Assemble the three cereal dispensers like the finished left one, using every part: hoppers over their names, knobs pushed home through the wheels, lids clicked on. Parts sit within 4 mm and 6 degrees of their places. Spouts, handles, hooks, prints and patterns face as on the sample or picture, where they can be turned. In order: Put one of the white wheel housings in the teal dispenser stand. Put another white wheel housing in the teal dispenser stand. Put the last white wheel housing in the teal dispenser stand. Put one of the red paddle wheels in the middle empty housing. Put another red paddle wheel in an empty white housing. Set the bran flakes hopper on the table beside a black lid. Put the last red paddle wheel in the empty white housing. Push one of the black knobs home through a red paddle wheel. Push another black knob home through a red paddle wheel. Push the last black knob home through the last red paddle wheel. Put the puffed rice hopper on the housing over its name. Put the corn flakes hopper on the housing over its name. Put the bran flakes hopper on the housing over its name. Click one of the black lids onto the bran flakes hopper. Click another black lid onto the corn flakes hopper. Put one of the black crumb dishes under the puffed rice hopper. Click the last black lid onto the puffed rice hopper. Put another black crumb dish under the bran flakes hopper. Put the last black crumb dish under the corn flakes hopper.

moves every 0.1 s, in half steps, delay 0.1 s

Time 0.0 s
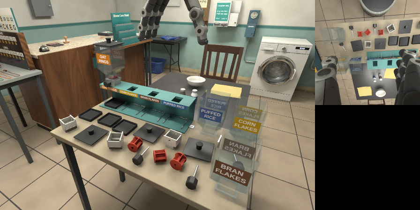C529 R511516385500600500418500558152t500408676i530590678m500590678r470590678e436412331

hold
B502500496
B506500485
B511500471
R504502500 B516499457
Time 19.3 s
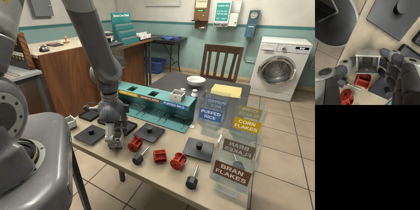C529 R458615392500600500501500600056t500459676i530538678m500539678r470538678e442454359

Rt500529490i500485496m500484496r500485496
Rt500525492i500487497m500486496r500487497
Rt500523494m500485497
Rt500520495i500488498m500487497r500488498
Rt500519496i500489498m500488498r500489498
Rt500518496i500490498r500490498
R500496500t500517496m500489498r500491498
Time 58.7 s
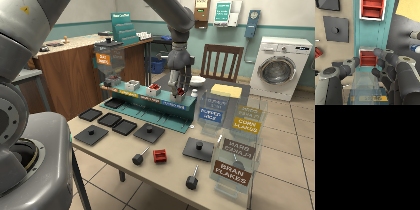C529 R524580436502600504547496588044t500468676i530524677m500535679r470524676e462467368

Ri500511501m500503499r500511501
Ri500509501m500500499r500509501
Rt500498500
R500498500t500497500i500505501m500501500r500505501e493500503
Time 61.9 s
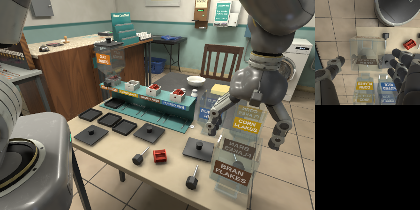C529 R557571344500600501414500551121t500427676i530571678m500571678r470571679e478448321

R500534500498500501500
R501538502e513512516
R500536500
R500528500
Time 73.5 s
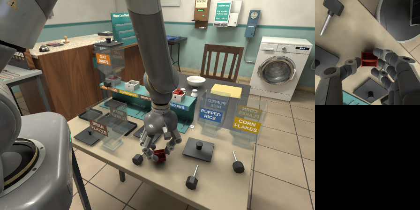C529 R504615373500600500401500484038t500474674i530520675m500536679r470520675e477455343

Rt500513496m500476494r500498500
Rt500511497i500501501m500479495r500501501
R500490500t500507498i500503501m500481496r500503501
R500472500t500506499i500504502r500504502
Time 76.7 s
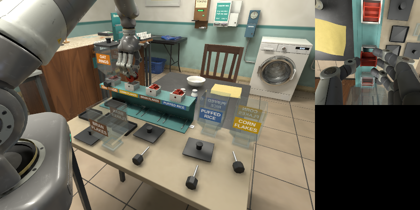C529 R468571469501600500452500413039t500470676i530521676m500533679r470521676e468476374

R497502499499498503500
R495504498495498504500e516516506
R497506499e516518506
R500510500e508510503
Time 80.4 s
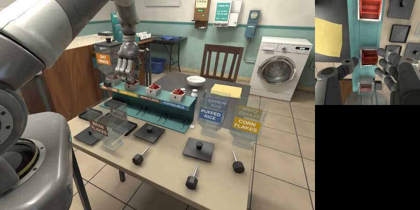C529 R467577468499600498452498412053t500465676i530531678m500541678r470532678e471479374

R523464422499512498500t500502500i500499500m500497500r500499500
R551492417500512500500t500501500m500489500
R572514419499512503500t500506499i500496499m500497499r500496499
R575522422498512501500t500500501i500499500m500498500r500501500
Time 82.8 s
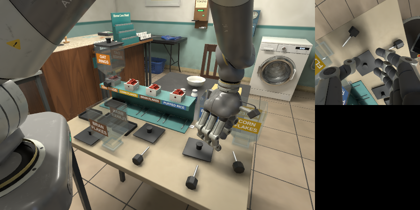C529 R554596367499600499415499447037t500469676i530529678m500530678r470529678e505466307

R575540451499510498500e544556459
R569550473500512500500e545562483
R552548499500508500500e535552505
R530538513499504498500e525538518
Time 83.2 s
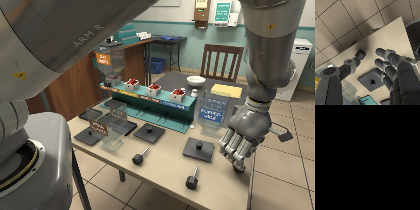C529 R570605355499600500411499455037t500469676i530529678m500530678r470529678e514479298

R511520515
R503506507
hold
hold
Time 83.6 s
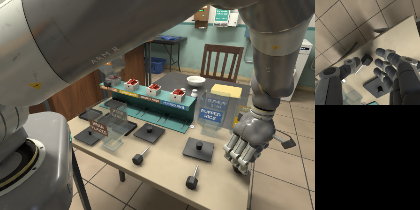C529 R575610357499600500410499456037t500469676i530529678m500530678r470529678e518484300

R498512501
R500526500
R500536500
R501538502
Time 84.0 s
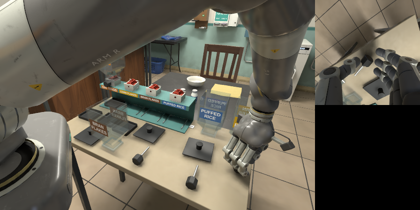C529 R575613357500600500410500456037t500469676i530529678m500530678r470529678e519486301

R499534503
R498528501
R499516498
hold
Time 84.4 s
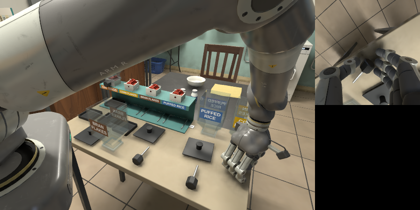C529 R575621358500600500410500456037t500469676i530529678m500530678r470529678e521490302

hold
Rt500505500i500496500m500496500r500496500
Rt500511500i500488500m500488500r500488500
Rt500508498i500496499m500496499r500497499
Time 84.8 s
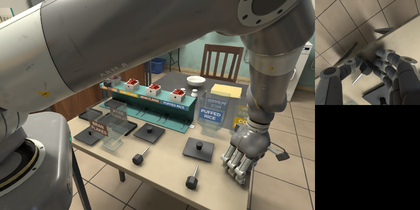C529 R575621358500600500410500456033t500471676i530527678m500528678r470527678e521490302

Rt500503500i500498500m500498500r500498500
Rt500502500i500499500m500499500r500499500
Rt500513496i500492498m500492498r500491498
Rt500524490i500486496m500486496r500486496
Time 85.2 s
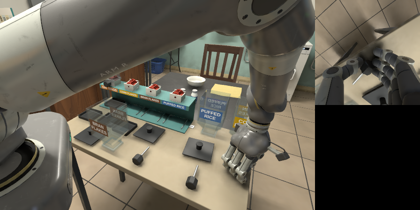C529 R575621358500600500410500456022t500477676i530522678m500523678r470523678e521490302

Rt500528486i500485494m500485494r500483494
Rt500521490i500491497m500488496r500484494
Rt500515494i500498500m500489497r500483495
Rt500509497i500504503m500492498r500486496
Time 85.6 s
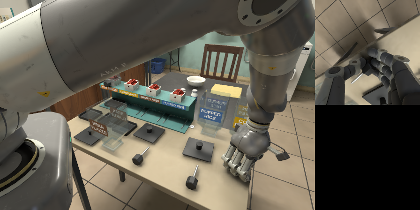C529 R575621358500600500410500456012t500484673i530508673m500519677r470523678e521490302

Rt500508497
Rt500508497i500504501m500493498r500487496
R500496500t500506498i500503501m500495499r500489497
R500482500t500506498i500503501
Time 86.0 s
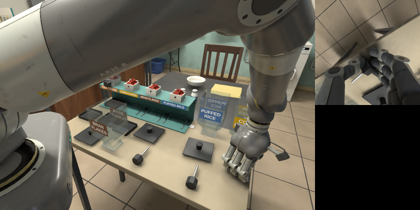C529 R575621358500600500410500456014t500482674i530512676m500519677r470523679e521490302

R497466503t500506498m500496499r500490497
R478452514500504500500t500506498
R455448528501506502500t500505498i500501500m500497499r500491497
R437452540501508502500i500501500
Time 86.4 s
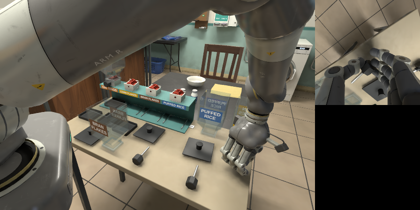C529 R571613360500600500409500458014t500481675i530514676m500519678r470522679e519485302

R424460546501508502500
R418464548501508502500
R419466550501508502500
R421466549501508502500t500506498
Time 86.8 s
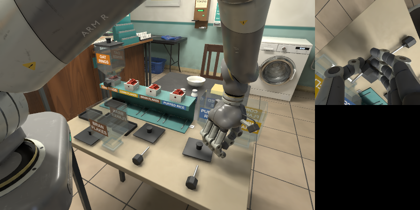C529 R554604370499600501407500464015t500481675i530515676m500519678r470522679e512475306

R421468549502508504500t500508498i500499500m500496499r500490497
R419466550502508504500t500509496m500495498r500489496
R419466550500508504500i500498499
R420468547499508503500
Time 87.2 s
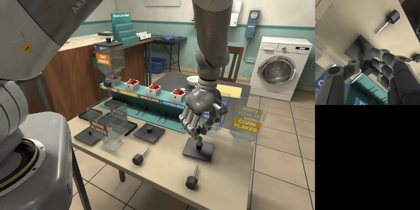C529 R537597381498600502405499470014t500481675i530514676m500518677r470522678e504466311

R419468550501508502500t500506498i500501500m500497499r500490497
R422468551501508502500t500509497i500499500m500496498r500489496
R425470554502508504500t500511496m500495498r500488496
R437476560502506504500e488498527
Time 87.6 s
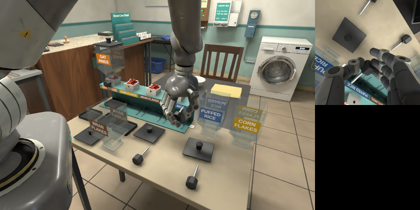C529 R519590393497600502403498476014t500481675i530514676m500518677r470522678e497460317

R452484564501506502500
R478496555501506502500t500508497i500501500m500496499r500489496
R498504542501504502500t500507498m500497499r500490496
R507506521t500506499i500502501r500490497
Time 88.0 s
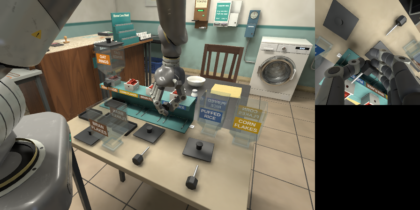C529 R511587406496600503402497481014t500481675i530513676m500518677r470522678e495461325

Rt500506498
Rr500491497
hold
R500500500t500505498i500501500m500498500
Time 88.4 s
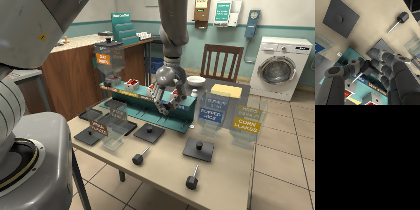C529 R512588407496600503402496481014t500480675i530515677m500518677r470522678e496462327

R499498503499502492500
R498496505498504486500
R499496507498504490500t500506498
R504500509498502496500
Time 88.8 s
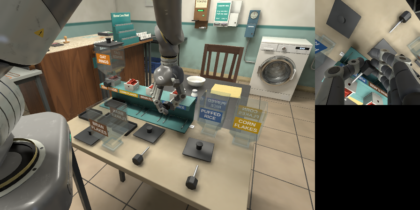C529 R511587408502600502402502483015t500480675i530515677m500518678r470522678e494461328

R507502510
R505500511
R504498509
R506500508
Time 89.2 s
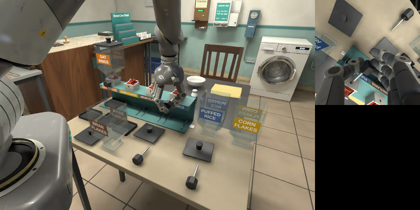C529 R512588411502600501401503483015t500480675i530515677m500518678r470522678e494461331

R506500508
R506500508
R507498510
R505498511
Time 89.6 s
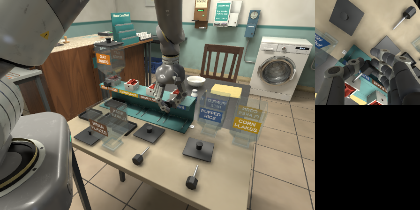C529 R514588412502600501401503483015t500480675i530515677m500518678r470522678e494463332

R505500511
R504500509
R506500508
R507500510
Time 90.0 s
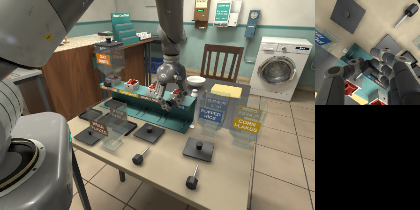C529 R515588415502600501401503483015t500480675i530515677m500518678r470522678e495464333

R507500510
R505498511
R505498511
R504500509
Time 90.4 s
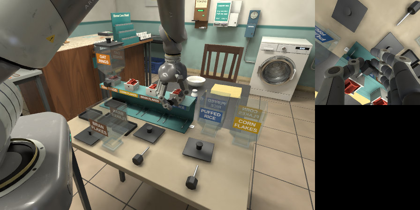C529 R516587417502600501401503483015t500480675i530515677m500518678r470522678e496465335

R504500509
R506500508
R507500510
R507500510
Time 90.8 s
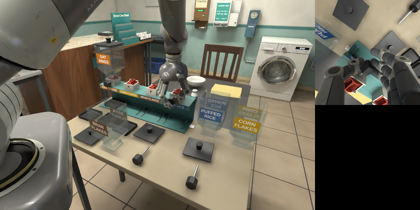C529 R517588419502600501401503483015t500480675i530515677m500518678r470522678e496466336

R505500511
R504500509
R504500509
R506500508
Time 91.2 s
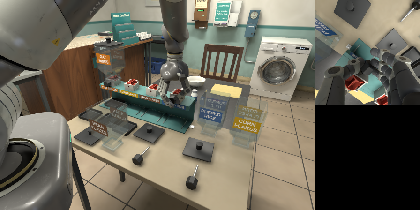C529 R519588421502600501401503483015t500480675i530515677m500518678r470522678e497468338

R507500510
R507500510
Rt500505499m500498499
R502500506
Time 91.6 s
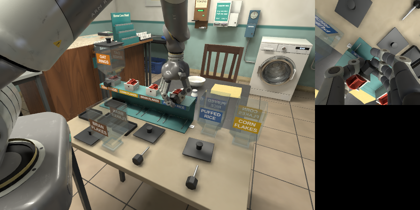C529 R519588423502600501401502483015t500481675i530515677m500519678r470522678e497469339

Rt500506498i500499499m500496498r500489496
Rt500507497m500495498r500488496
R500500500500500500500
Rt500506498
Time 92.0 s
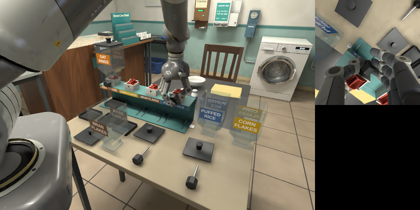C529 R519588423502600501401502483014t500481675i530514676m500519677r470522678e497469339

R501500502
hold
R500500500
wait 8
R500500500t500504499m500498499r500494498
Rt500501500m500499500r500499500
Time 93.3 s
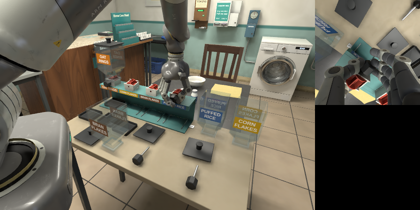C529 R519588422502600501401502483014t500481675i530514676m500519677r470522678e497469339

Rt500499500i500501500m500501500r500501500
Rt500497500i500503500m500503500r500503500
Rt500496500i500505500m500504500r500504500
Rt500492500i500508501m500507500r500505500
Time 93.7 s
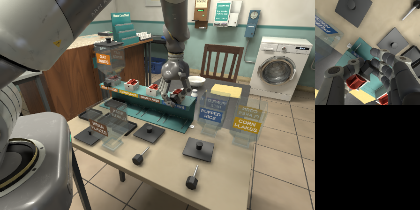C529 R519587422502600501401502483017t500479676i530515676m500520678r470524678e497469339

Rt500493500i500508502m500507501r500505500
Ri500507502m500504500r500501500
Rm500501500r500499500
Ri500503501
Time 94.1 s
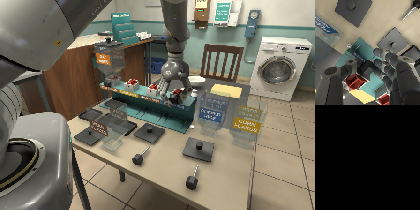C529 R519588423502600501401502483031t500472676i530524677m500527678r470529678e497469339

R497498493t500497500i500504500m500502500r500501500
R489494481
R485490461i500503500m500502500
R483490431
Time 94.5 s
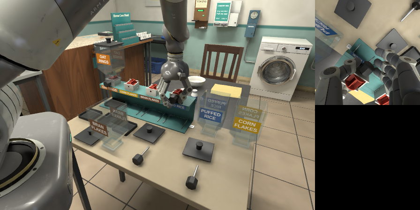C529 R518587421502600501401502483035t500470676i530528678m500528678r470528678e497467337

R490498411m500501500
R504512403501502502500
R515524402499502503500
R521530402
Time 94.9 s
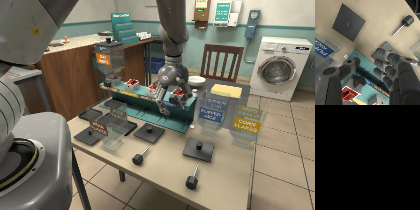C529 R516587403502600502401503484037t500469676i530529678m500529678r470529678e493459325

R521532402
R521532402498502501500
R522532404
R522532404
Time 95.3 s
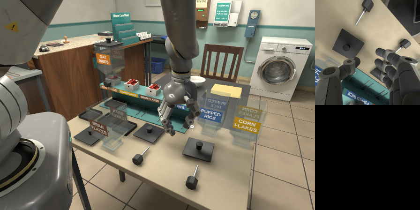C529 R521594381502600501401502485037t500469676i530529678m500529678r470529678e493456314

R523532403499502503500
R523532403
R521532406
R518534410
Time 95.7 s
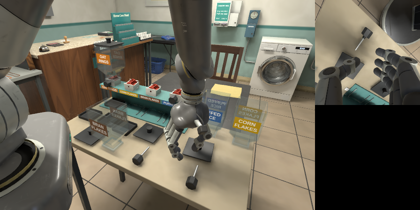C529 R526601359500600501401500486037t500469676i530529678m500529678r470529678e494456304

R517534423498502501500
R513532449
R508524473
R502510488
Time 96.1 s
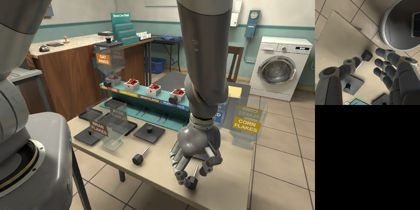C529 R529609343500600500401500486037t500469676i530529678m500529678r470529678e497459296

hold
hold
hold
R501512502
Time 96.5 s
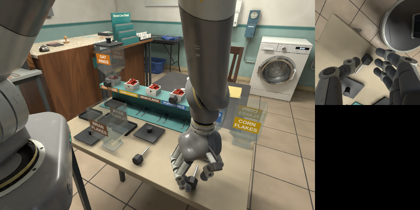C529 R529610341500600500401500486037t500469676i530529678m500529678r470529678e497459296

R503526501
R502536499
R500538500
R498534501
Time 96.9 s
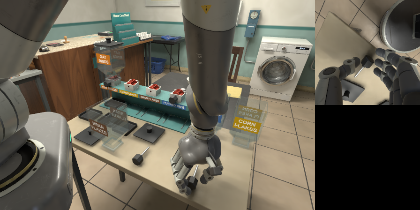C529 R530615341500600500401500486037t500469676i530529678m500529678r470529678e501462298

R500526500
R499514498
R500504500
hold
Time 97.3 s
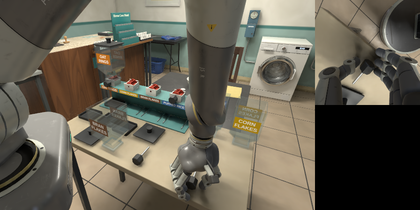C529 R529621341500600500401500486037t500469676i530529678m500529678r470529678e504466301

Rt500504500i500496500m500496500r500495500
Rt500512500i500489500m500488500r500488500
Rt500507498i500497499m500497499r500496499
Rt500502500i500498500m500498500r500497500
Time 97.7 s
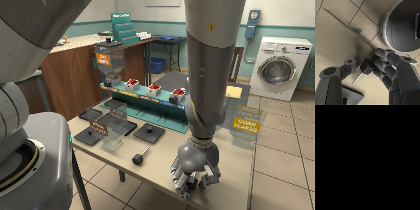C529 R529621341500600500401500486030t500472676i530525678m500526678r470525679e504466301

Rt500501500i500499500m500499500r500498499
Rt500512497i500493499m500492499r500491498
Rt500524491i500487496m500486496r500486496
Rt500529486i500484494m500484494r500483494
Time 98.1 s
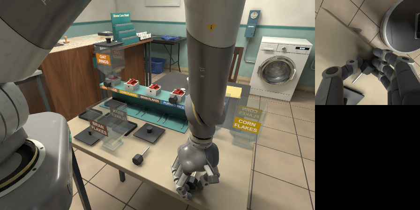C529 R529621341500600500401500486021t500477675i530521678m500521678r470521678e504466301

Rt500524488i500490496m500487495
Rt500518492i500496499m500487496
Rt500512496i500503502m500490497r500484495
Rt500509497i500505503m500491497r500485495
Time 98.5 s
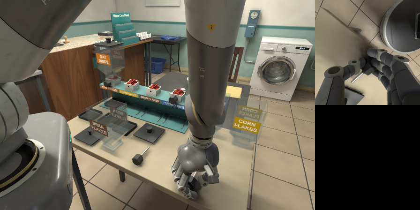C529 R529621341500600500401500486014t500483673i530508673m500520677r470522679e504466301

Rt500508497
R500496500t500508497i500503501m500493498r500487496
R500480500t500508497i500502501
R497462503m500494498r500488496
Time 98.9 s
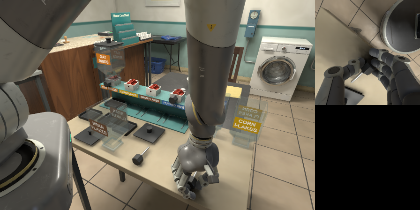C529 R529621341500600500401500486015t500481674i530512676m500519677r470521679e504465301

R482450529t500508497
R466450558501498502500i500501500
R456456580
R450464587501498502500t500511496i500499499m500493498r500487495
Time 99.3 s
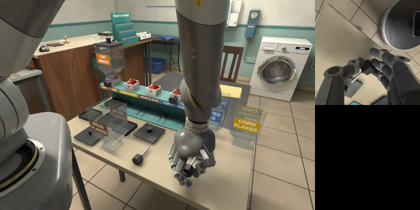C529 R526611348500600500401500486015t500480675i530514676m500519677r470521679e498459301

R447468590t500512496i500498499m500492498r500486495
R447468590501498502500
R449468589
R450470591503498503500
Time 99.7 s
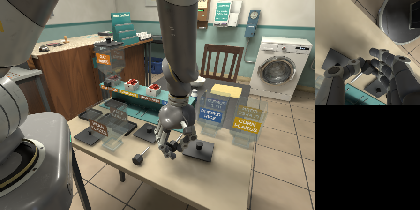C529 R514603368499600500401499484015t500481675i530513675m500519678r470521678e493456311

R447470590t500507498i500502501m500495498r500489496
R449470589
R447470590501498502500t500506498i500503501m500496498
R447470590r500490497
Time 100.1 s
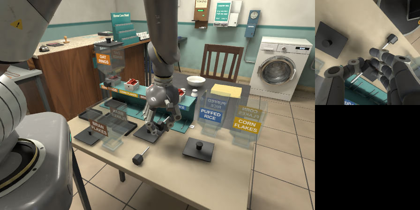C529 R503596388498600501401498484016t500480675i530513676m500519678r470521678e490456321

R449468589503498501500m500497499
R449470589503498503500
R450474587e499518544
R453478583
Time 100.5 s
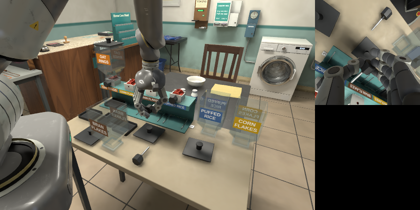C529 R492590408497600502402497482016t500480675i530515676m500519677r470521678e488457331

R462490564503498501500
R474502542
R491504519t500509497i500499500m500495499r500489496
hold
